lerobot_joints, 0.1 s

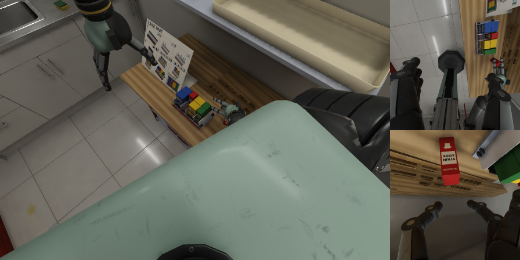R joints -35 -6 5 131 41 -46 -92, 356 -413 170, 53 -50 -68, 73 68 7, 48, tips 0 -34 145, 23 103 129, 0 32 146, -23 103 129. L joints 130 3 -110 92 -71 40 -91, 484 -39 503, 0 0 -100, 0 -100 0, 126, tips 0 76 145, 23 -74 147, 0 -74 147, -23 -74 147. Torso joints 915. Base. Head -31 66. Camera 104 -32 819, 35 -21 -91, -52 -86 0
{"right_j1.pos": -35.0, "right_j2.pos": -6.1, "right_j3.pos": 4.8, "right_j4.pos": 130.9, "right_j5.pos": 40.6, "right_j6.pos": -45.7, "right_j7.pos": -91.9, "right_grip.pos": 38, "right_thumb_x.pos": 0.0, "right_thumb_y.pos": -34.0, "right_thumb_z.pos": 145.3, "right_index_x.pos": 23.0, "right_index_y.pos": 102.7, "right_index_z.pos": 129.0, "right_middle_x.pos": 0.0, "right_middle_y.pos": 31.7, "right_middle_z.pos": 146.3, "right_ring_x.pos": -23.0, "right_ring_y.pos": 102.8, "right_ring_z.pos": 129.0, "left_j1.pos": 130.4, "left_j2.pos": 2.8, "left_j3.pos": -110.1, "left_j4.pos": 92.0, "left_j5.pos": -70.8, "left_j6.pos": 39.7, "left_j7.pos": -91.3, "left_grip.pos": 100, "left_thumb_x.pos": 0.0, "left_thumb_y.pos": 75.7, "left_thumb_z.pos": 144.9, "left_index_x.pos": 23.0, "left_index_y.pos": -74.0, "left_index_z.pos": 146.6, "left_middle_x.pos": 0.0, "left_middle_y.pos": -74.0, "left_middle_z.pos": 146.6, "left_ring_x.pos": -23.0, "left_ring_y.pos": -74.0, "left_ring_z.pos": 146.6, "t1.pos": 915.4, "forward.pos": 0.0, "left.pos": 0.0, "turn_left.pos": 0.0, "pan.pos": -31.1, "tilt.pos": 66.0}

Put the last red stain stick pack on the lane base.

{"right_j1.pos": -32.3, "right_j2.pos": -6.2, "right_j3.pos": 7.6, "right_j4.pos": 130.4, "right_j5.pos": 35.9, "right_j6.pos": -52.4, "right_j7.pos": -89.6, "right_grip.pos": 38, "right_thumb_x.pos": 0.0, "right_thumb_y.pos": -34.2, "right_thumb_z.pos": 144.9, "right_index_x.pos": 23.0, "right_index_y.pos": 102.7, "right_index_z.pos": 129.0, "right_middle_x.pos": 0.0, "right_middle_y.pos": 32.2, "right_middle_z.pos": 146.4, "right_ring_x.pos": -23.0, "right_ring_y.pos": 102.3, "right_ring_z.pos": 129.5, "left_j1.pos": 130.4, "left_j2.pos": 2.8, "left_j3.pos": -110.1, "left_j4.pos": 91.8, "left_j5.pos": -70.8, "left_j6.pos": 39.8, "left_j7.pos": -91.4, "left_grip.pos": 100, "left_thumb_x.pos": 0.0, "left_thumb_y.pos": 75.7, "left_thumb_z.pos": 144.9, "left_index_x.pos": 23.0, "left_index_y.pos": -74.0, "left_index_z.pos": 146.6, "left_middle_x.pos": 0.0, "left_middle_y.pos": -74.0, "left_middle_z.pos": 146.6, "left_ring_x.pos": -23.0, "left_ring_y.pos": -74.0, "left_ring_z.pos": 146.6, "t1.pos": 915.3, "forward.pos": 0.1, "left.pos": 0.2, "turn_left.pos": 0.0, "pan.pos": -31.1, "tilt.pos": 65.9}
